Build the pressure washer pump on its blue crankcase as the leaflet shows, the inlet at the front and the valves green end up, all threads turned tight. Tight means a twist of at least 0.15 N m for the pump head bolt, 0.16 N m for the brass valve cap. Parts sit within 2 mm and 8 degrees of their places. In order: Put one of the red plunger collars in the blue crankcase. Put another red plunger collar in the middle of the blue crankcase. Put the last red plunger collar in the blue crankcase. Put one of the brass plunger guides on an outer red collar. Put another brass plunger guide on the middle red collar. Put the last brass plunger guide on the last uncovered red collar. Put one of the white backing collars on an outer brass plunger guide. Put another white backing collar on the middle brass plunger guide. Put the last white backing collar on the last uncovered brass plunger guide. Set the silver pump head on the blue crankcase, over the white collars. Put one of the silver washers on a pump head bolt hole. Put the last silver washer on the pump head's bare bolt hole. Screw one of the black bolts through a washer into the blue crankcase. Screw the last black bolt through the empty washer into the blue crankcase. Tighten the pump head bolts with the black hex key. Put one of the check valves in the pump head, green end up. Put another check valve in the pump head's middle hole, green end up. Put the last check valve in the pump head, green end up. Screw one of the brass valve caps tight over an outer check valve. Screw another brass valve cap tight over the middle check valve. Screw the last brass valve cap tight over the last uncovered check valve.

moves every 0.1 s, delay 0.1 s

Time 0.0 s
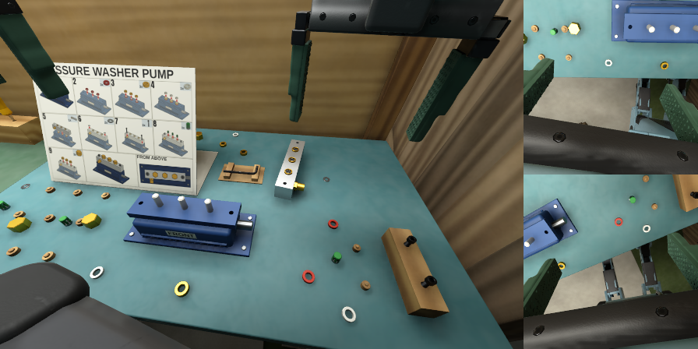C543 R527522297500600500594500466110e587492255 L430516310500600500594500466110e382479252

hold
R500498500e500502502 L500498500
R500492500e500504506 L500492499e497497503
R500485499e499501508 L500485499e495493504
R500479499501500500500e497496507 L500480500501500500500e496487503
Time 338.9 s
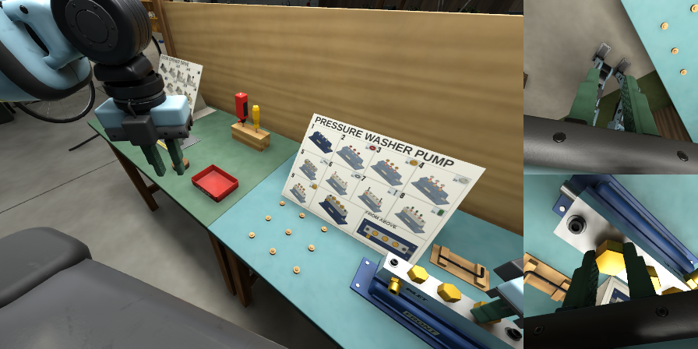C543 R602600270500600500403500477026e643543205 L461555316500600500600500509024e387515300

hold
hold
hold
R500502500500522500500
R499502500500544500500e501498499
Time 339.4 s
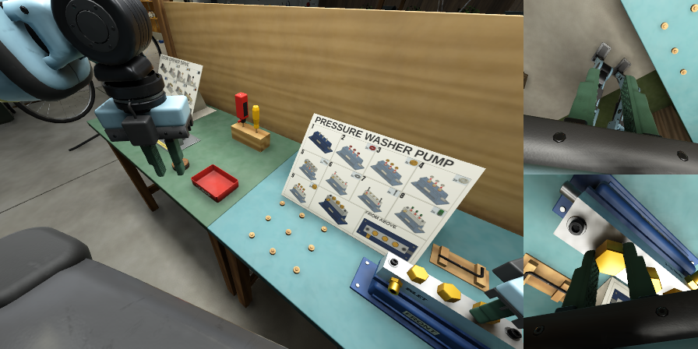C543 R602600270500600500403500477026e643543205 L461555316500600500600500509024e387515300

R499502500500552500500
R499502500500553501500
R499501500500554501500
R499501500500554500500
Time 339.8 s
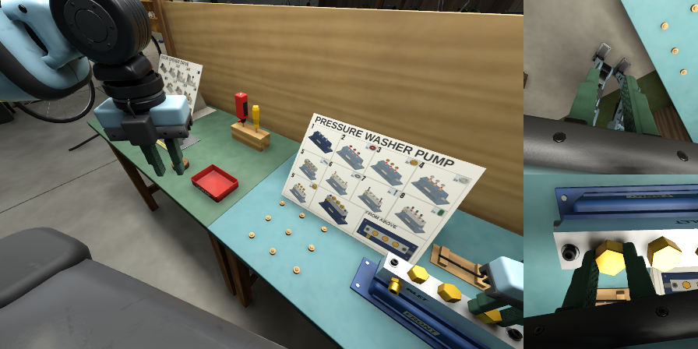C543 R602600270500600500417500556026e642543205 L461555316500600500600500509024e387515300

R499501501500553500500e500498501
R499501501500553501500
R499501501501553501500
R499501501500553500500
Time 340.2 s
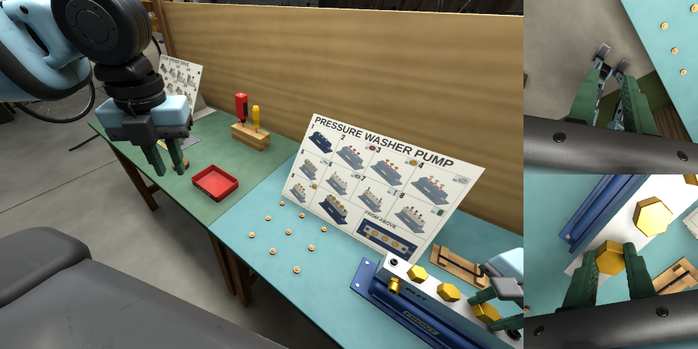C543 R602601270500600500483500599026e643543205 L461555316500600500600500509024e387515300

R499501501500553501500
R499501501501553501500e500499499
R499501501501554500500
R500501501501554500500
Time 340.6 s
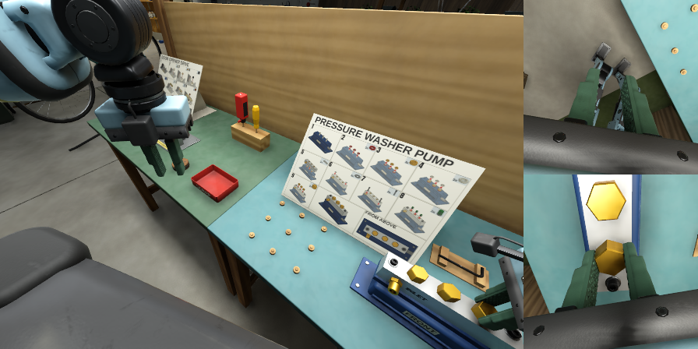C543 R602601270500600500551500586026e642543205 L461555316500600500600500509024e387515300

R500501501501553500500
R500501501501553500500
R500501501501553500500e500498500
R500501501501553500500
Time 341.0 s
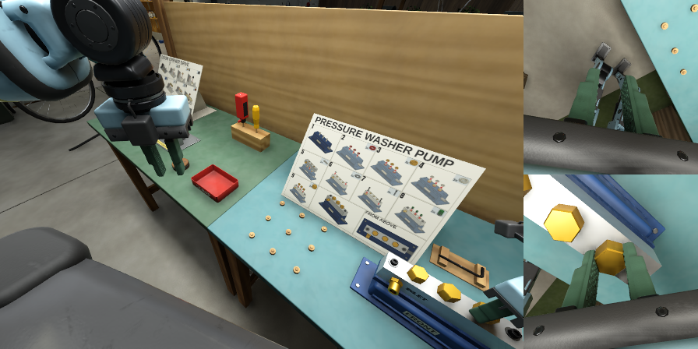C543 R602601270500600500599500513026e642544205 L461555316500600500600500509024e387515300

R500501501501553500500
R500501501501553500500
R500501501501553500500
R500501501501553500500e500498500
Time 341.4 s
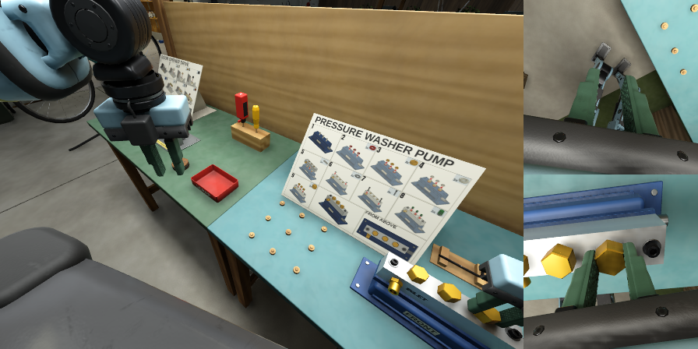C543 R602601270500600499584500446026e642544205 L461555316500600500600500509024e387515300

R500501500501554500500
R500501500501553500500
R500501500500553500500
R500501500500553500500
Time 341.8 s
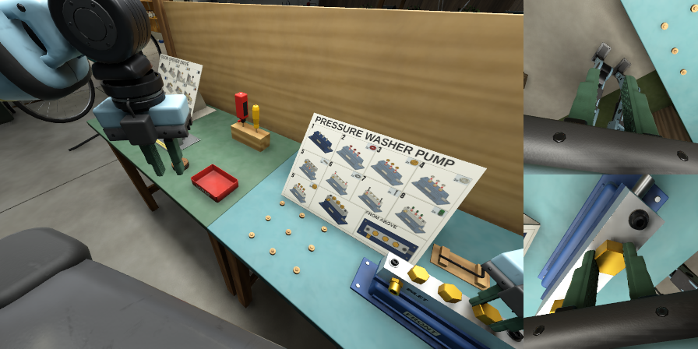C543 R602600270500600499509499400026e642544205 L461554316500600500600500509024e387515300

R500501500501553500500e500498498
R500501500500549500511
R500501500500531500500
hold
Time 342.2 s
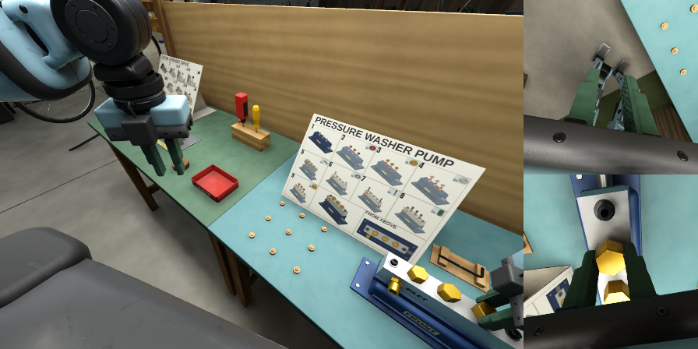C543 R602601270500600499439499421033e643544205 L461555316500600500600500509024e387515300

hold
R500499500500496500500
R500500500500478500500
R500500500500458500500
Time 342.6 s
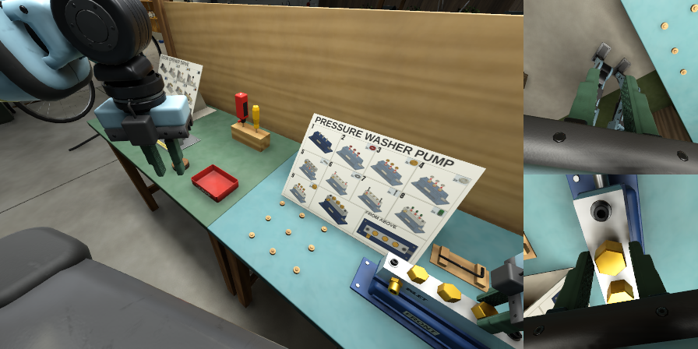C543 R602601270500600500442500419037e643544205 L461555316500600500600500509024e387515300

R500500500500449500500
R500500500500448500500e500497501
R500500500500448500500
R500500500501447500500
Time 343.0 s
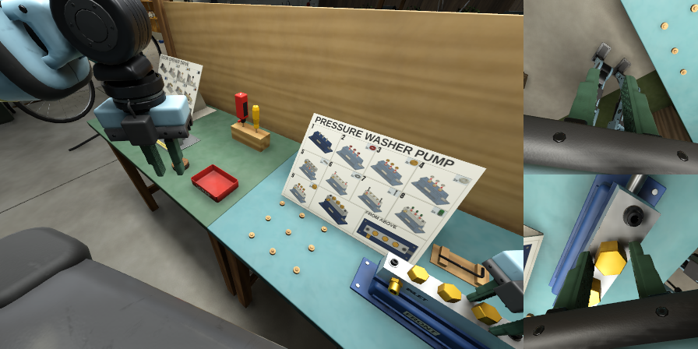C543 R602601270500600499514499401037e642544205 L461555316500600500600500509024e387515300

R500500500500447500500
R500500500500448499500
R500500501500447500500e500498501
R500500500500447500500
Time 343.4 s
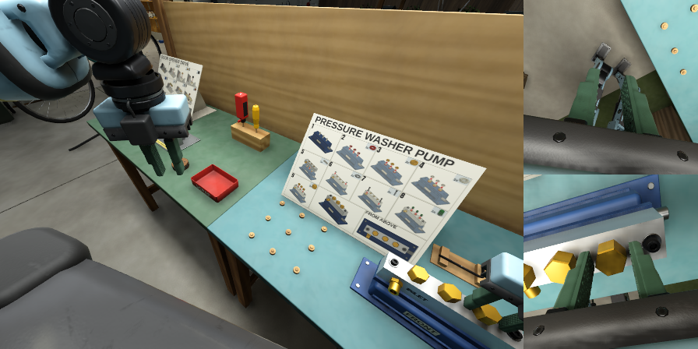C543 R602601270500600500581500442037e642544204 L461554316500600500600500509024e387515300

R500500500500448500500
R500500500500448499500
R500500500500448499500e500498501
R500500500500447500500
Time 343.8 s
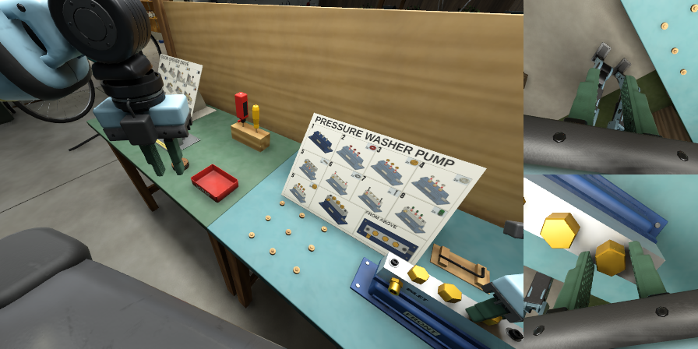C543 R602601270500600500598500518037e642544204 L461554316500600500600500509024e387515300

R500500500500447500500
R500500500500448500500
R500500500500448500500
R500500500500448499500e500497501
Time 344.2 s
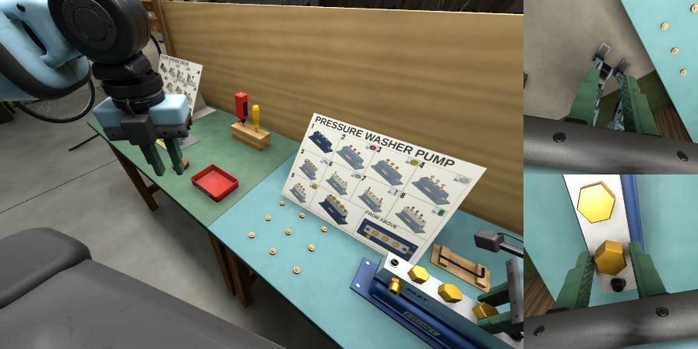C543 R602600270500600500563500578037e642543204 L461554316500600500600500509024e387515300

R500500500500447499500
R500500500500447500500
R500500500500447500500
R500500500500447500500
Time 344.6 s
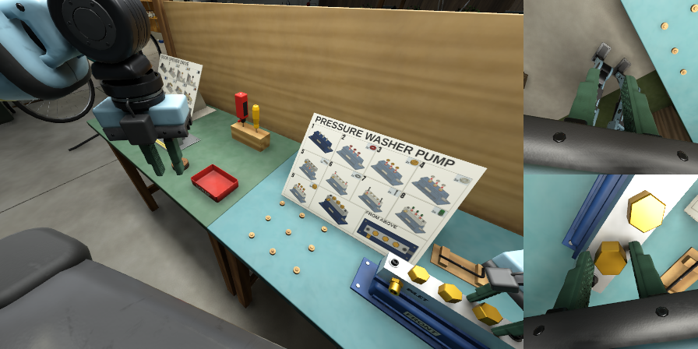C543 R602600270500600500488500599037e643543204 L461554316500600500600500509024e387515300

R500500500500447500500e500497500
R500500500500448500500
R500500500500448500500
R500501500500452500500
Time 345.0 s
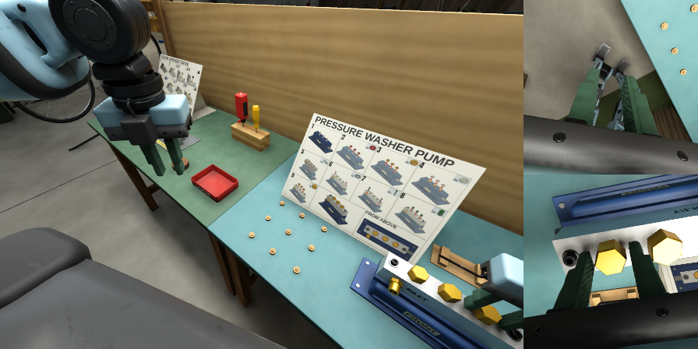C543 R602601270500600500414500551037e643543205 L461555316500600500600500509024e387515300

R500500501501470500500
hold
R500500500500499500500
R500500499500500500477
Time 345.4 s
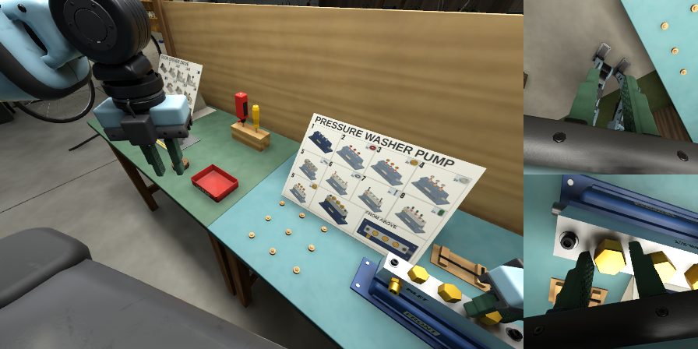C543 R602601270500600500401499517037e642543204 L461555316500600500600500509024e387515300

hold
R500500500
hold
hold
hold
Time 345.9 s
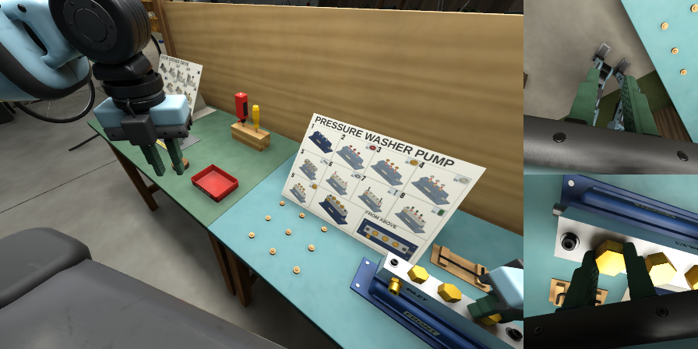C543 R602601270500600500401500517026e642543204 L461555316500600500600500509024e387515300

R500500501500522500500
R500500501500545500500e500498501
R500500501500552500500
R500500501500553500500
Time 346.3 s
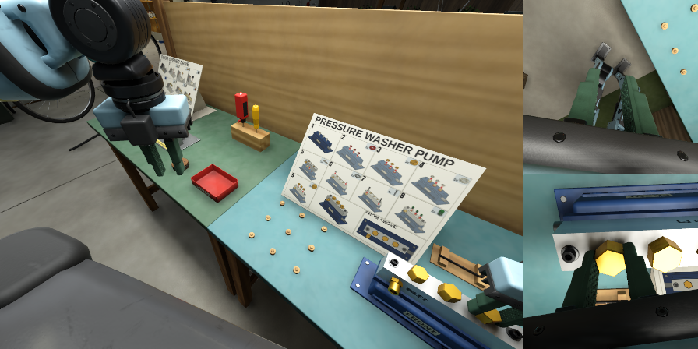C543 R602601270500600500418500557026e643543204 L461555316500600500600500509024e387515300

R500500501500553500500
R500500501500553500500e500498501
R500500501500553500500
R500500501500552501500
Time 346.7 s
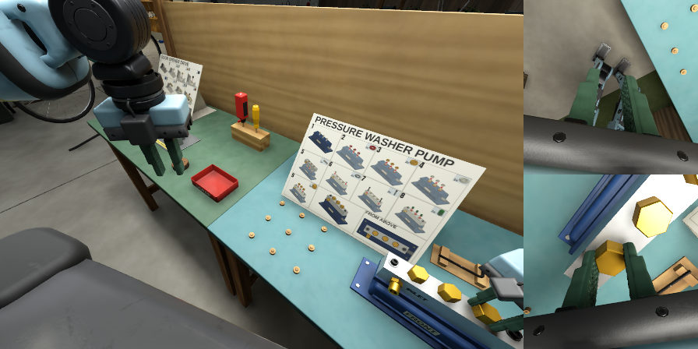C543 R602601270500600500484500599026e642543205 L461554316500600500600500509024e387515300

R500500501500552501500
R500500501500553500500
R500500500500553500500e501498498
R500500500501552501500
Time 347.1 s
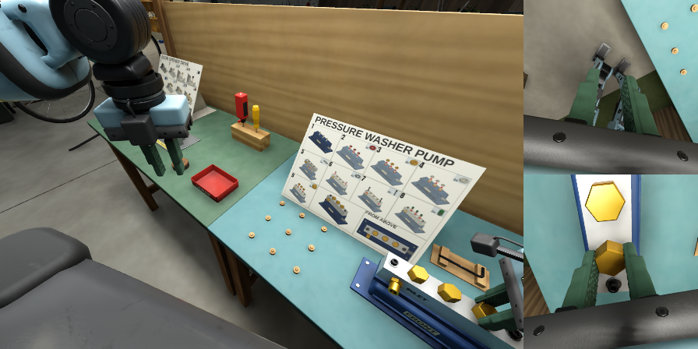C543 R602601270500600500560500580026e642544205 L461555316500600500600500509024e387515300

R500500500500553500500
R500500500500553500500
R500500500501553500500
R500500500501552500500e500498499
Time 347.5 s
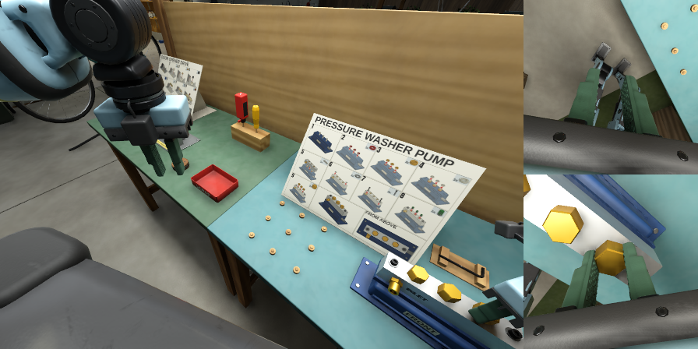C543 R602601270500600500599500512026e642544205 L461555316500600500600500509024e387515300

R500500500501552500500
R500500500501553500500
R500500500501553500500
R499500500501553500500
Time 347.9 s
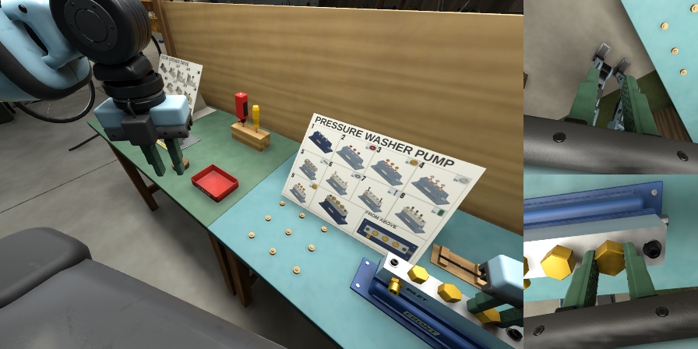C543 R602601270500600500577500437026e642544205 L461555316500600500600500509024e387515300

R499500500501552500500e500498500
R499500500501552500500
R499500500500552500500
R499500500501552500500
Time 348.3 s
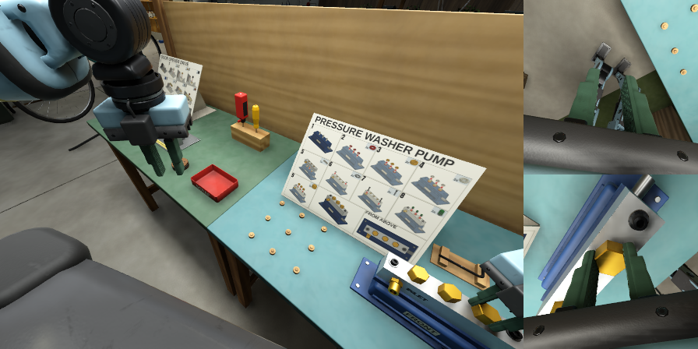C543 R602601270500600500518499402026e642543205 L461555316500600500600500509024e387515300

R499500501501553500500
R499500501500549500511e500498501
R499500501501530500500
R500500500501511500500
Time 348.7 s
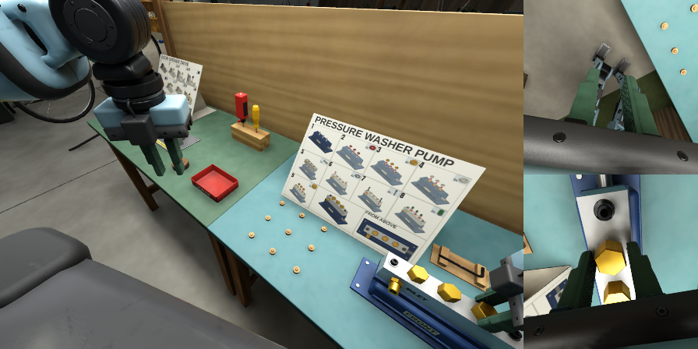C543 R602601270500600500439500421037e642544205 L461555316500600500600500509024e387515300

hold
R500500500500496500500
R500500500500477500500
R500500500500458500500
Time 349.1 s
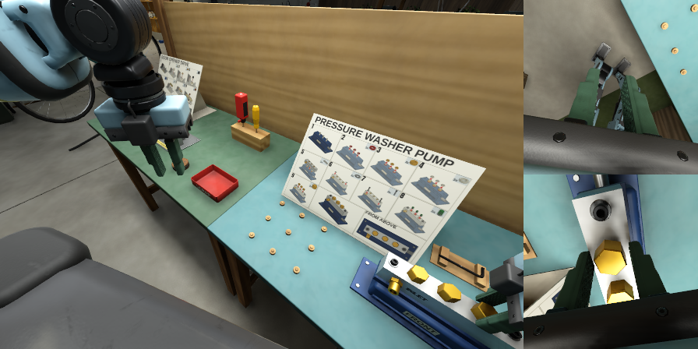C543 R602601270500600500438500422037e642544205 L461555316500600500600500509024e387515300

R500500500500449500500
R500500500500447500500
R500500500500447499500e500497501
R500500500500448499500
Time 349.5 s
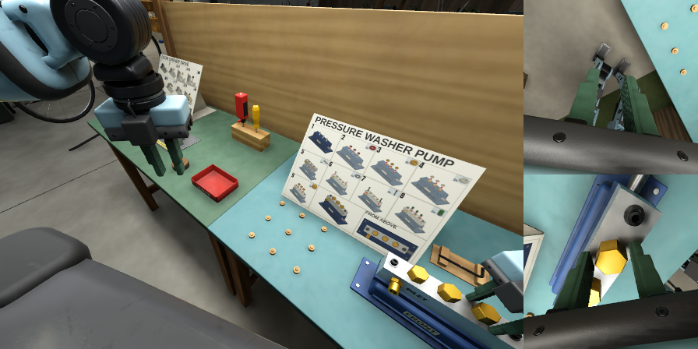C543 R602601270500600500504500400037e642544205 L461555316500600500600500509024e387515300

R500500500500447500500
R500500500499447500500
R500500500500448500500
R500500500500448500500e500498500
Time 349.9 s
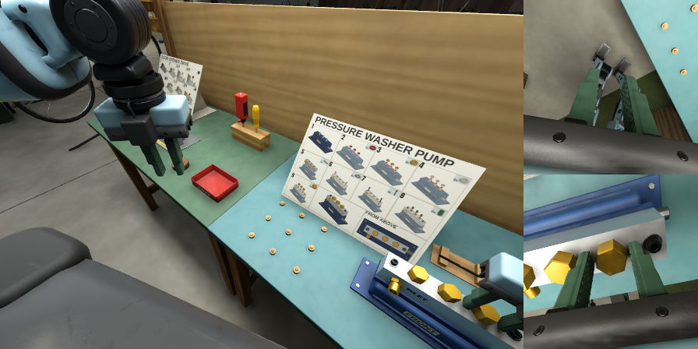C543 R602601270500600500575500434037e642544205 L461555316500600500600500509024e387515300

R500500500500447499500
R500500500500447499500
R500500500500448500500
R501500500500448500500e500499499
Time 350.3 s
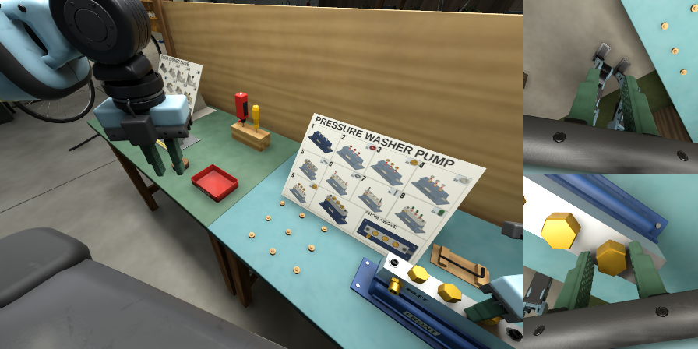C543 R602601270500600500598500519037e643544205 L461555316500600500600500509024e387515300

R500500500500448500500
R500500500500447500500
R500500500500447499500e500498501
R500500500500448499500
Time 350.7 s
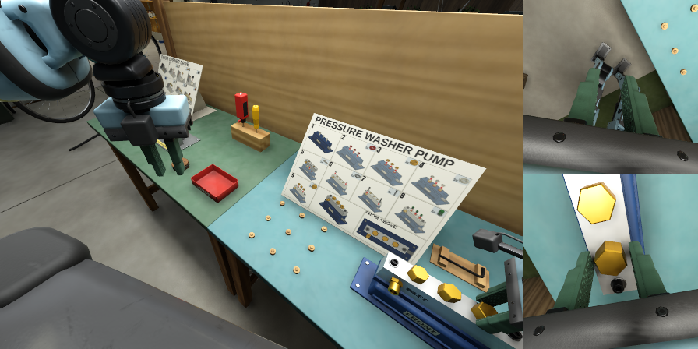C543 R602601270499600500563500578037e643544204 L461555316500600500600500509024e387515300

R500500501500448500500
R500500500500447500500
R500500500500447500500
R500500500500447500500e500497500
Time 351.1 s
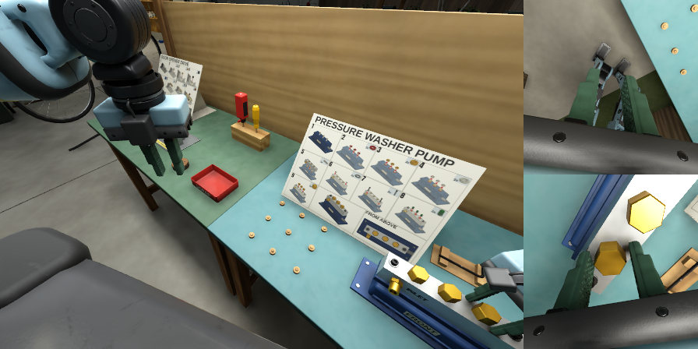C543 R602601270500600500477500597037e642544205 L461555316500600500600500509024e387515300

R500500500500448499500
R500500500500448499500
R500500500500448500500
R500500500500451500500
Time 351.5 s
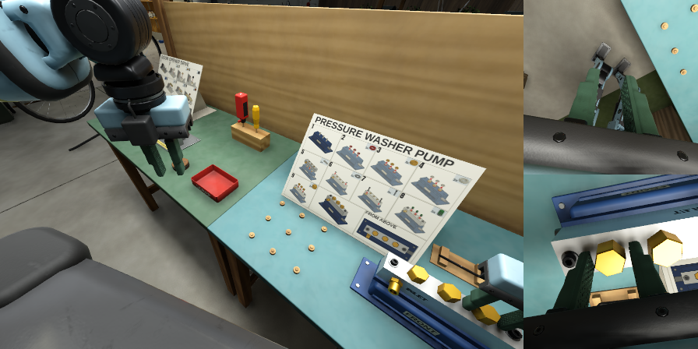C543 R602601270500600500414500552037e643543205 L461555316500600500600500509024e387515300

R500500500500470500500
R500500500500490500500
hold
R500500500500500500477
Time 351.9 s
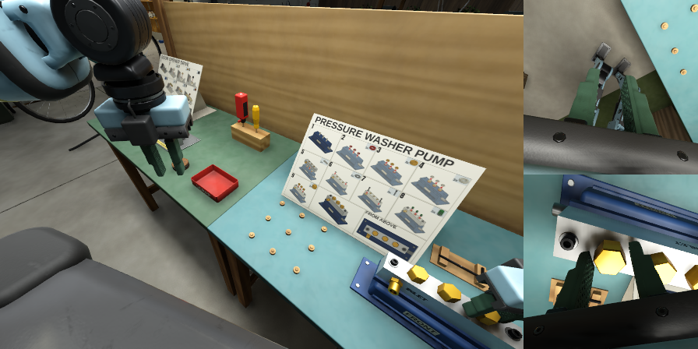C543 R602601270500600500401500517037e642544205 L461555316500600500600500509024e387515300

hold
hold
hold
hold
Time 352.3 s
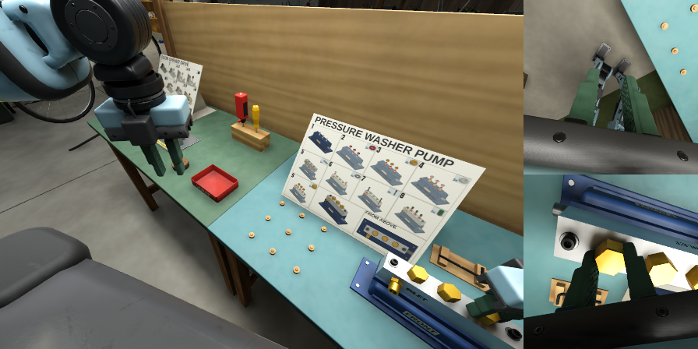C543 R602601270500600500401500517026e642544205 L461555316500600500600500509024e387515300

hold
R500500500500522500500e501496499
R500500500500544500500
R499500500500552500500
R499500500500553500500
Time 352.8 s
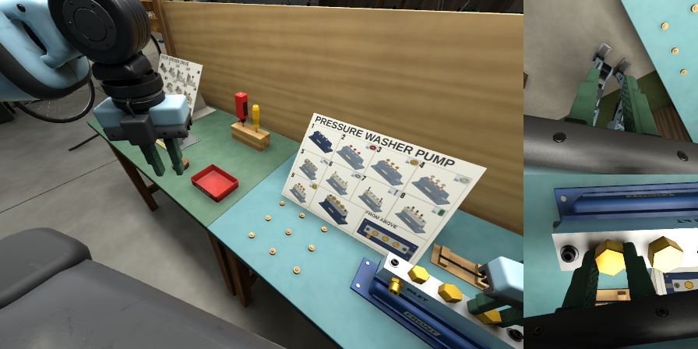C543 R602601270500600500412500548026e642543205 L461554316500600500600500509024e387515300

R499500500500552501500
R499500500501552500500e500498499
R499500500500553500500
R499500500500553501500
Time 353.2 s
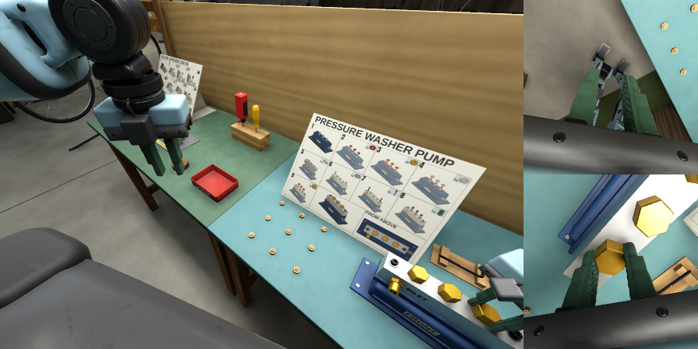C543 R602601270500600500484500599026e642543205 L461554316500600500600500509024e387515300

R499500501501552501500
R499500501501552501500
R499500501501553501500e500499499
R499500501501553500500
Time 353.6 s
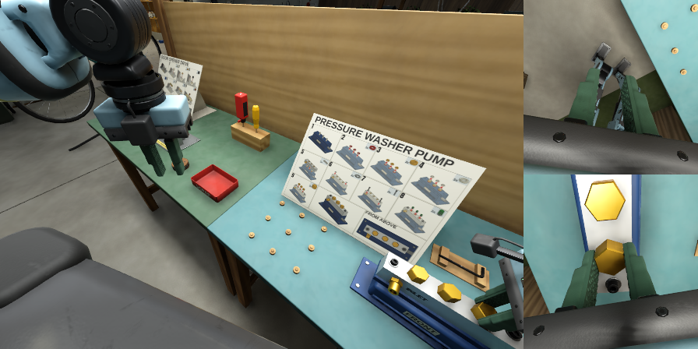C543 R602601270500600500560500580026e642544205 L461555316500600500600500509024e387515300

R499500501501552500500
R499500501501552501500
R499500501501553500500
R500500501501553500500e500498500
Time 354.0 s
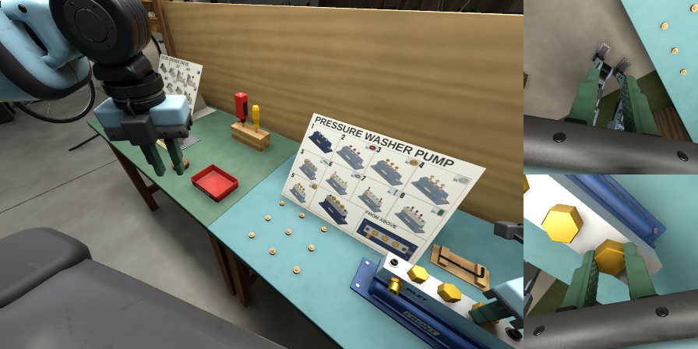C543 R602601270500600499599500512026e642544205 L461555316500600500600500509024e387515300

R500500501501553500500
R500500501501553500500
R500500501501553500500
R500500501501553500500
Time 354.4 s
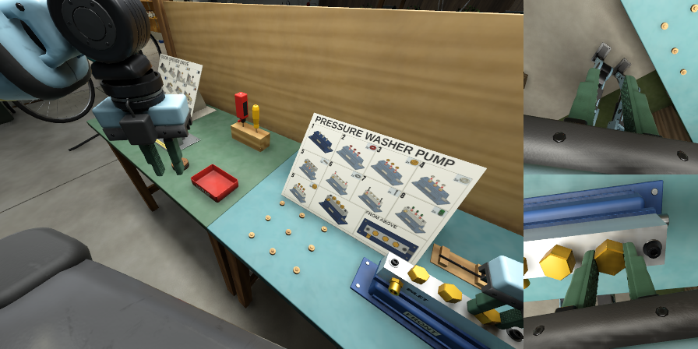C543 R602601270500600499583500445026e642544205 L461554316500600500600500509024e387515300

R500500501501553500500e500498499
R500500501501553500500
R500500501500552500500
R500500501500552500500
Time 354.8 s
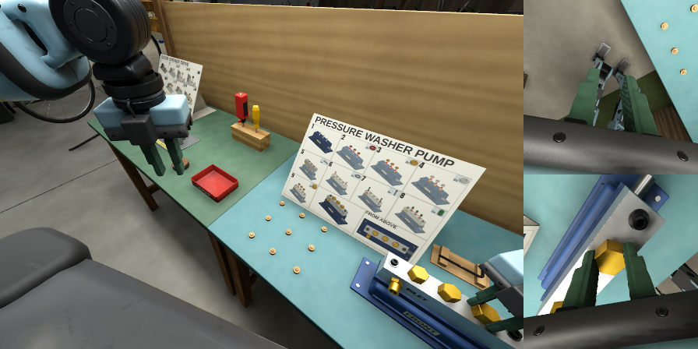C543 R602601270500600499508499400026e642544205 L461555316500600500600500509024e387515300

R500500501501553500500
R500500500500549500511e500498500
R500500500500530500500
hold
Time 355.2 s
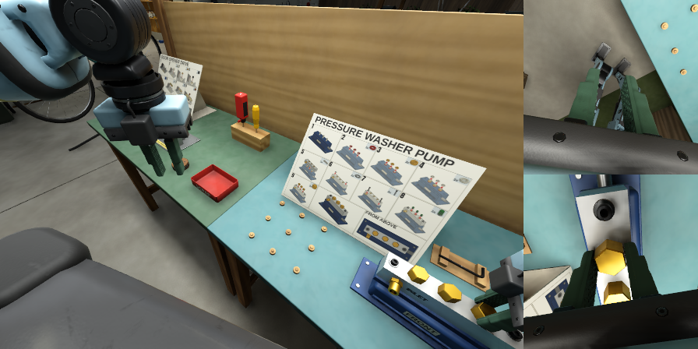C543 R602601270500600499443499418029e642544205 L461555316500600500600500509024e387515300

hold
R500500500500497500500
R500500500500479500500
R500500500500460500500
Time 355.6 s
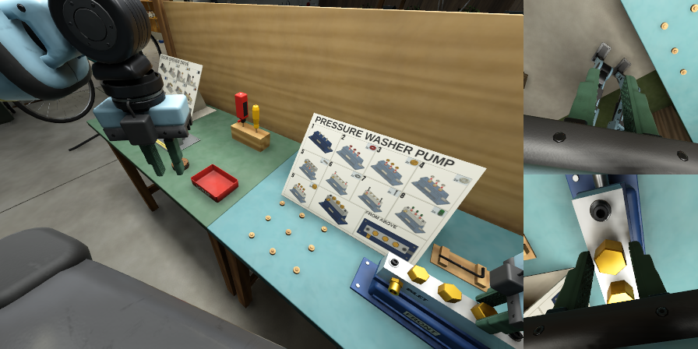C543 R602601270500600500438500422037e642544205 L461554316500600500600500509024e387515300

R500500500500452500500
R500500500500451500500
R500500500500450500500e500497500
R500500500500450500500
